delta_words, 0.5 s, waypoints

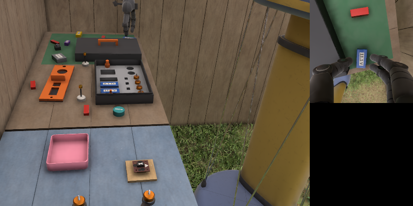R -109 546 1660, 1 100 0, 18 0 98, 47, tips 0 -36 177, 15 34 178, -15 34 178. Base. Camera 1412, 4 52 85, 100 -7 0

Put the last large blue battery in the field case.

R right 1 down 6 near 1 tipaway 0 open 1t500500500i500499500m500500500 B500500500
